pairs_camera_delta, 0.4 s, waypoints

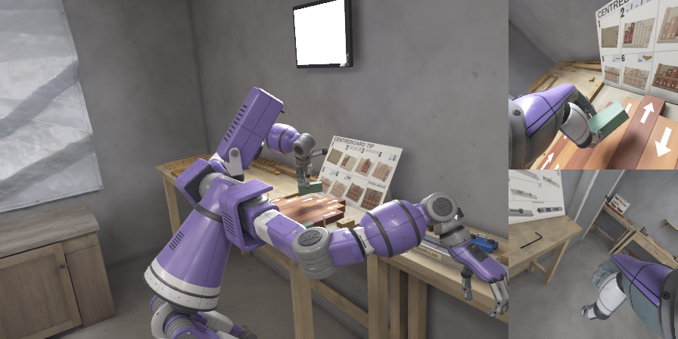R 504 289 887, 10 95 28, 58 18 -80, 46, tips 15 16 125, 20 77 125, 4 77 125, -13 78 122. L 222 60 1706, 10 95 28, 4 28 -96, 27, tips 15 -26 124, 20 -68 125, 4 -68 125, -13 -69 122. Base. Camera 703, -10 -95 -28

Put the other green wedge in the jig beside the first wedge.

R: position x=+0 y=+0 z=+0 rotation rx=+0.1 ry=+0.0 rz=+0.0 grip=-1 thumb thumb_x=+0 thumb_y=-1 thumb_z=+0 index index_x=+0 index_y=+0 index_z=+0 middle middle_x=+0 middle_y=+0 middle_z=+0 ring ring_x=+0 ring_y=-1 ring_z=+0 | L: position x=+47 y=+46 z=-150 rotation rx=-3.1 ry=-26.4 rz=-7.5 grip=-15 thumb thumb_x=+1 thumb_y=-28 thumb_z=-9 index index_x=+0 index_y=+15 index_z=-4 middle middle_x=+0 middle_y=+8 middle_z=-3 ring ring_x=+0 ring_y=+4 ring_z=-1 | base forward=+0 left=+0 turn_left=+0.0
